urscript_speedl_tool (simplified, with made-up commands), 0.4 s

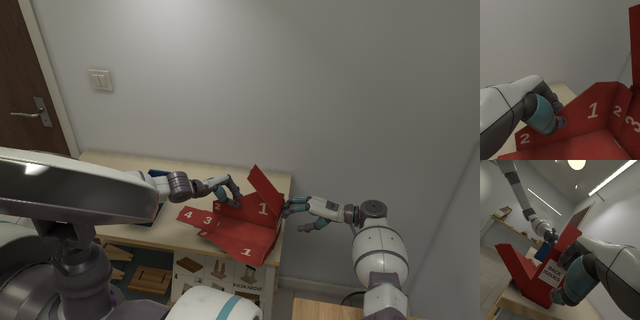R 180 976 905, -66 71 23, -68 -70 23, 56, tips 22 20 153, 30 96 155, 6 96 154. L -12 1013 1032, 63 76 -12, -35 14 -93, 0, tips 23 -47 152, 30 -65 155, 7 -62 152. Base. Camera 1913, 0 62 78, 100 0 0

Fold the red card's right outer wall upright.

right: speedl(in_tool([0.024, 0.070, -0.041, 0.03, -0.06, 0.05]), a=5)
right: rq_move(135)
right: set_thumb([0.000, 0.000, 0.000])
right: set_index([0.000, 0.000, 0.000])
right: set_middle([-0.002, -0.003, -0.001])
left: speedl(in_tool([0.005, 0.022, -0.004, -0.01, 0.00, 0.00]), a=5)
left: rq_move(255)
left: set_thumb([0.022, -0.013, -0.005])
left: set_index([0.001, -0.017, 0.012])
left: set_middle([0.000, 0.000, 0.000])
set_base([0.000, 0.000, 0.000])
